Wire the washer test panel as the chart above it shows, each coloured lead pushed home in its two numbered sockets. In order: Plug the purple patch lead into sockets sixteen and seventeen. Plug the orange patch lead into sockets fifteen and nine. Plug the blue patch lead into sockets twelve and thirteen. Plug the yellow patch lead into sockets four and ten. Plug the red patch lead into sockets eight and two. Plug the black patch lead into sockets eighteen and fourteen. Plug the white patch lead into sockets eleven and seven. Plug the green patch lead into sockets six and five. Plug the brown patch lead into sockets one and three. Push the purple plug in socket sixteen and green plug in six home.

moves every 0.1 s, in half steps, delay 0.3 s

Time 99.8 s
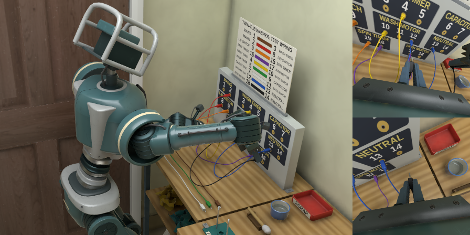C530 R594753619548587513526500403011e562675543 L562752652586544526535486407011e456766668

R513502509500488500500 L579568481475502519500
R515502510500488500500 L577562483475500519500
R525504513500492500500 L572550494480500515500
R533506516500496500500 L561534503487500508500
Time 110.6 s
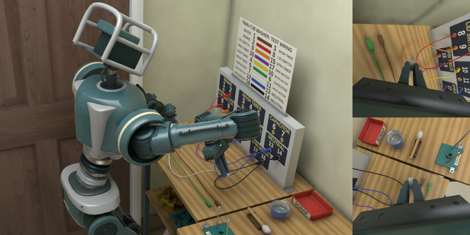C530 R561755597543587475450500414011e562675549 L514764698554572543583446485011e429772651

R552464534501462498500 L570484469495530489500
R552464534501464498500 L569484470495530489500
R552462534500462500500 L570484469494532491500
R552464534500462500500e493488483 L570484469494530491500
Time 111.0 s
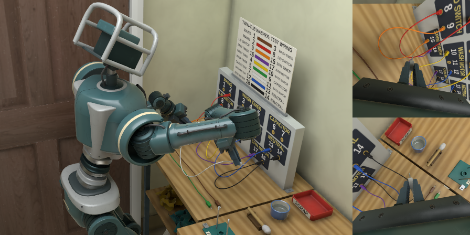C530 R573747605548587488476500403011e561671544 L529761691568569526573440469011e438772656

R552464534500462500500e493488485 L570484469494530491500
R550464533500464500500 L569486470495532489500
R549466531500464500500 L571486471495532489500
R543474530501468498500 L573490475495532489500
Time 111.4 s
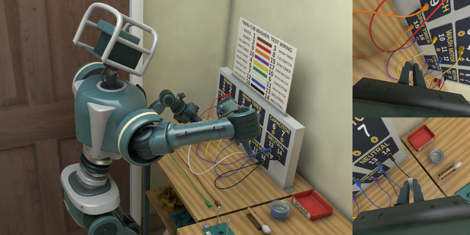C530 R584739612550587502504500400011e559669540 L545757684576565507560434456011e447770660

R539486527501472498500 L574494481494532491500
R537496523500476500500 L578500489494532491500
R534502521500482500500 L577504498494528491500
R537506521500488500500 L570506505496520492500
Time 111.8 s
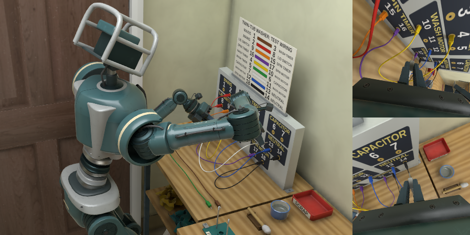C530 R594733619548587514529500404011e559668538 L561755678580558485543428446011e457766665

R537508521500492500500 L560504512499512494500
R530506516 L543504515
R520504509 L526504511
R509502504 L511502505500500500500
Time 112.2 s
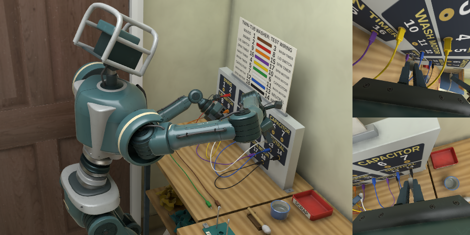C530 R602733624545587520540500408011e560671540 L577755677579553468528423442011e469759671

hold
hold
hold
hold
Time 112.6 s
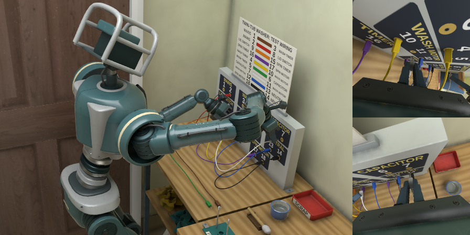C530 R606734625545587520541500409011e561672543 L582756679578552467526423441011e474755673

R508502503 L506502502
R515506503 L514504505
R520508506 L521504505
R523506509 L523504506
R524502512 L523504509
